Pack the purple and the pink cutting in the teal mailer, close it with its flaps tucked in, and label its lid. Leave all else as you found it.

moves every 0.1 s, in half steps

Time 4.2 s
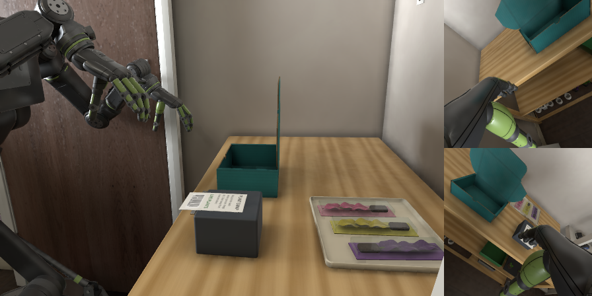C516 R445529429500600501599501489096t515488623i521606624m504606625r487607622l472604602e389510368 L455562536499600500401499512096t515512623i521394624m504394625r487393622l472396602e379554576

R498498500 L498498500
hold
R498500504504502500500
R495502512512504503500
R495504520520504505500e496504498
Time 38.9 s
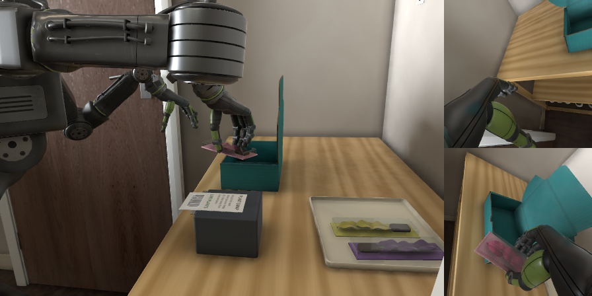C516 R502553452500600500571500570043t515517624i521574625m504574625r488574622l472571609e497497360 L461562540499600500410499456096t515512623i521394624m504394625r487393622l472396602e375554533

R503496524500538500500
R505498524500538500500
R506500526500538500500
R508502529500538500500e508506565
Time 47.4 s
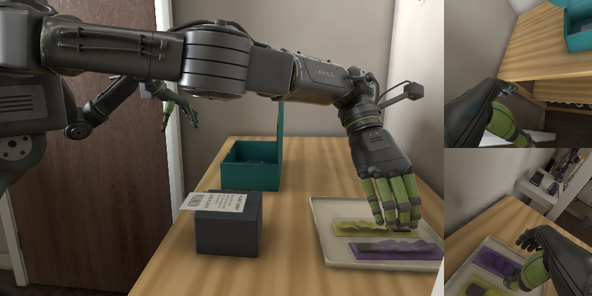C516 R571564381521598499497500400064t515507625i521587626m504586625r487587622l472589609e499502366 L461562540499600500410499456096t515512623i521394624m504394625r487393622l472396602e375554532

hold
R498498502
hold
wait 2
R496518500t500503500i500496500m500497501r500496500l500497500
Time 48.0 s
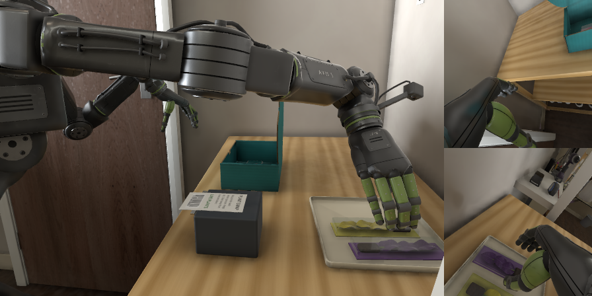C516 R571564382521598499497500400064t515507625i521587626m504586625r487587622l472589609e499502366 L461562540499600500410499456096t515512623i521394624m504394625r487393622l472396602e375554533

R496540498500502500500
R496548498t500499500i500501500m501500500l500497500
R496542496t500504500i500499500m500498500
R496534498t500502500m500499500
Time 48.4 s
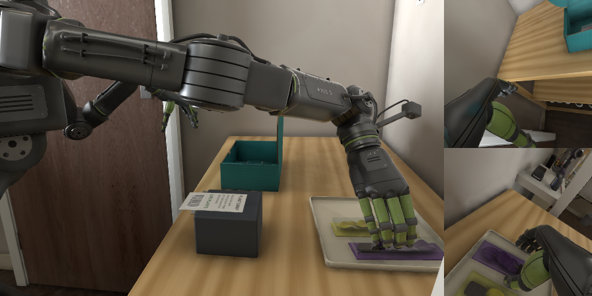C516 R571574381521598499496500400060t515509625i521585626m504584626r487583622l472585609e498507368 L461562540499600500410499456096t515512623i521394624m504394625r487393622l472396602e375554533

R498522498500502500500
R498518500t500507499i500495499m500497499
R498516500t500500499i501500500m500500499
R498510502t500498500
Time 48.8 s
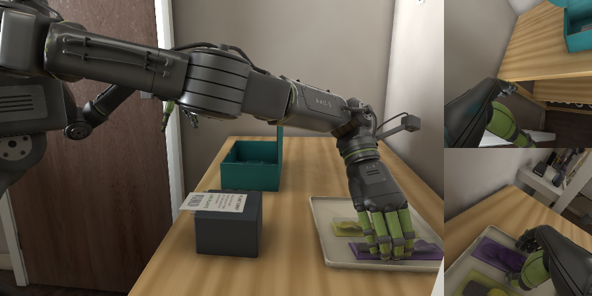C516 R571578381521598499495500400052t515515624i521580625m504581625r487583622l472585610e498510370 L461562540499600500410499456096t515512623i521394624m504394625r487393622l472396602e375554533

Ri500502500m500501500
hold
hold
Rt500505500i500495500m500495501r500495500l500496500
hold
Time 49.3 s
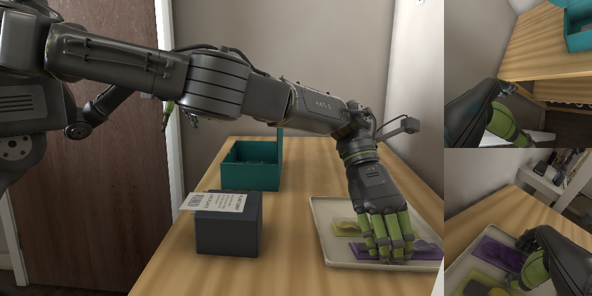C516 R571579381521598499495500400052t515513625i521580625m504580625r487581622l472583610e498510371 L461562540499600500410499456096t515512623i521394624m504394625r487393622l472396602e375554533

Rt500505500i500495500m500495500r500495500l500497500
Rt500504500i500495500m500494500r500495500l500497500
Rt500504500i500495500m500494500r500494500l500496500
Rt500499500i500495500m500499500r500494500
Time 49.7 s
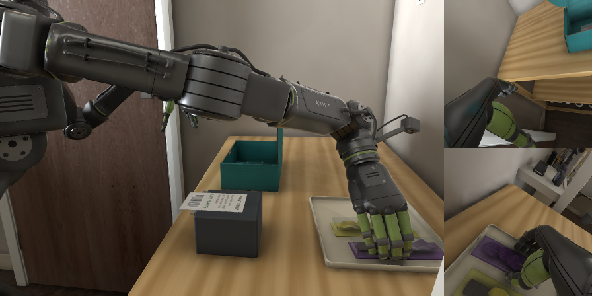C516 R571579381521598499495500400044t515515625i521575625m504574626r487574622l472578610e498510371 L461562540499600500410499456096t515512623i521394624m504394625r487393622l472396602e375554533

Rt500504499i500499500r500495500l500494500
Rt500510498i500499499m500499499r500499499
Rt501513498i500498499m500498499r500499499
Ri500496499
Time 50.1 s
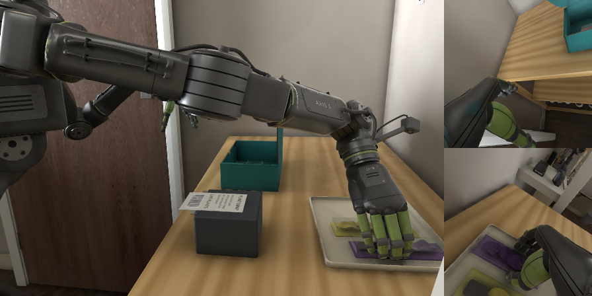C516 R571579381521598499495500400043t516517624i521575625m504575625r487574622l472573610e498510371 L461562540499600500410499456096t515512623i521394624m504394625r487393622l472396602e375554533

Rt500510499i500494500m500496499r501499500l500498500
Rt499510499
hold
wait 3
R498474498
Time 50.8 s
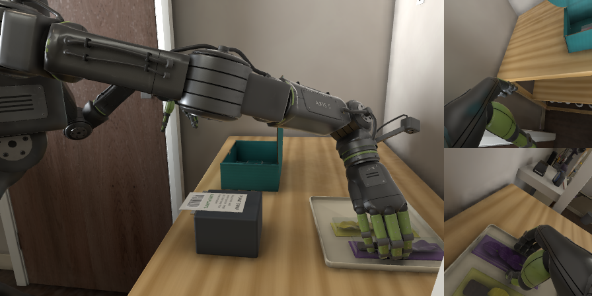C516 R571579381521598499495500400042t516517624i521575626m504574625r488574622l472572610e498510371 L461562540499600500410499456096t515512623i521394624m504394625r487393622l472396602e375554533

R498448498500498500500
R496426500
R488422505500496502500
R463430518502486504500e491462451
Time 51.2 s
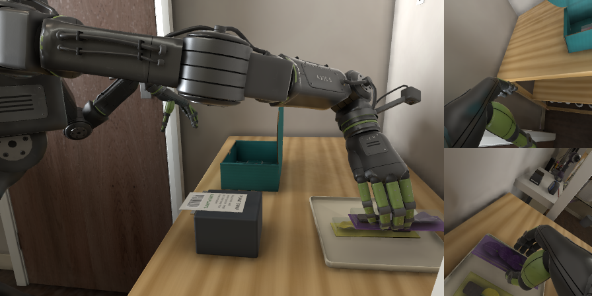C516 R570566381520598499497500400042t516517624i521575626m504574625r488574622l472572610e498504366 L461562540499600500410499456096t515512623i521394624m504394625r487393622l472396602e375554533

R434448532506474504500e486466435
R416460539508466504500
R411466543510464507500
R411470545510464507500
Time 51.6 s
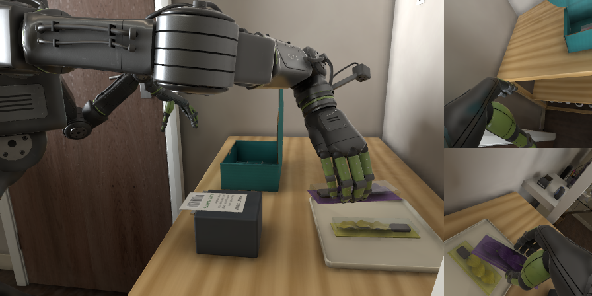C516 R552556391516598510522506403042t516517624i521575626m504574625r488574622l472572610e494498351 L461562540499600500410499456096t515512623i521394624m504394625r487393622l472396602e375554532

R411472545510464505500t498510499i500495499l501499500
R411474547510464505500
R411476547512464505500
R411478547512464503500e485488475
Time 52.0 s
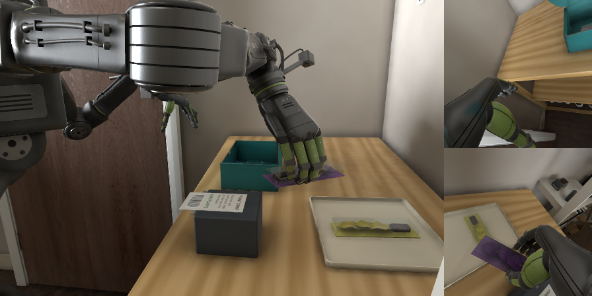C516 R535551399510598519544512411043t515517625i521574625m504574625r488574622l473572610e489497343 L461562540499600500410499456096t515512623i521394624m504394625r487393622l472396602e375554532

R413480551510464503500e491488483
R415484555510464501500e496492494
R418488559510464501500
R424494564510464499500
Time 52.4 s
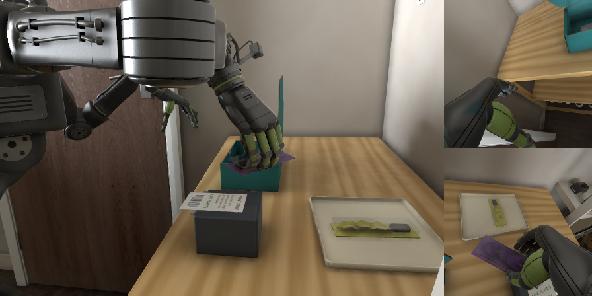C516 R515548413504596528568519429043t515517625i521574625m504574625r488574622l473572610e488495341 L461562540499600500410499456096t515512623i521394624m504394625r487393622l472396602e375554533

R432496572508464498500
R447504585504466496500t500511498r499499500l500500499
R462510596502466494500
R482516601498468492500e537510584
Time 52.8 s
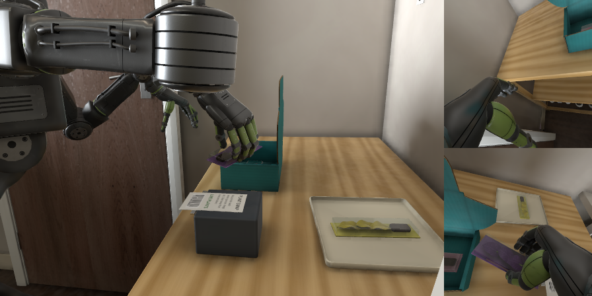C516 R505549431499595531584518449042t515517624i521574625m504574625r487574622l473572609e494498352 L461562540499600500410499456096t515512623i521394624m504394625r487393622l472396602e375554533

R498518602496472492500
R512516605495476490500
R520514603495478490500
R526512600493480490500
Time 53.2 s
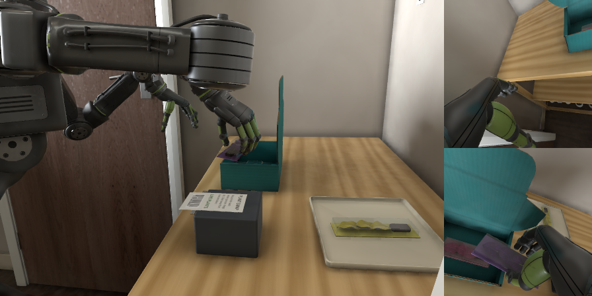C516 R508553454500596527593509465042t515517624i521574625m504574625r487574622l473572609e500500373 L461562540499600500410499456096t515512623i521394624m504394625r487393622l472396602e375554533

R528510598493480490500e507500591
R531508594492482492500e501496588
R531506586492484492500e497494578
R526504570494486492500
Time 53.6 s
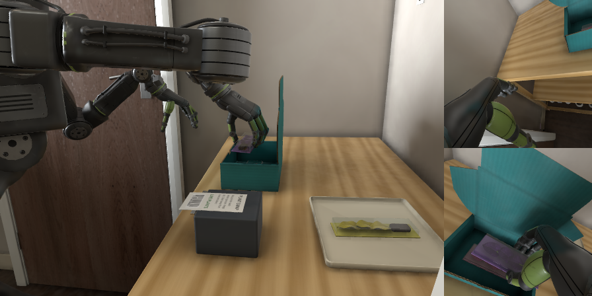C516 R515556474503598521597502477042t515517624i521574625m504574625r487574622l473572609e501500392 L461562540499600500410499456096t515512623i521394624m504394625r487393622l472396602e375554532

R519500553496490494500
R510498527498494496500
R504498506
R500498496502500500500
